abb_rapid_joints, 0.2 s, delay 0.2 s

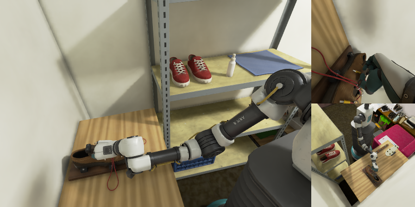R joints 26 17 73 -27 -47 3, 601 -478 106, 15 -65 -74, 97 -5 24, 3, tips 17 34 106, 18 60 108, 6 43 73, -10 40 66, -22 39 59. Torso joints 371. Base. Camera 501 34 734, -26 -74 -62, -93 37 -6
MoveAbsJ [25.6,16.5,72.8,-26.8,-47.0,3.4], vmax, fine, tool0;
g_MoveTo 3.0;
Set_thumb [17.3,33.7,106.0];
Set_index [18.0,60.4,108.2];
Set_middle [6.4,43.1,73.4];
Set_ring [-9.8,39.8,65.6];
Set_little [-21.7,39.1,59.1];
Set_torso [371.1];
Set_base [0.0,0.0,0.0];

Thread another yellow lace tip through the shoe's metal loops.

MoveAbsJ [26.8,16.7,69.7,-26.2,-46.5,2.4], vmax, fine, tool0;
g_MoveTo 3.3;
Set_thumb [17.4,33.8,106.0];
Set_index [17.9,60.1,107.9];
Set_middle [6.4,43.2,73.4];
Set_ring [-9.9,39.9,65.3];
Set_little [-21.3,39.0,58.6];
Set_base [0.1,0.0,0.0];
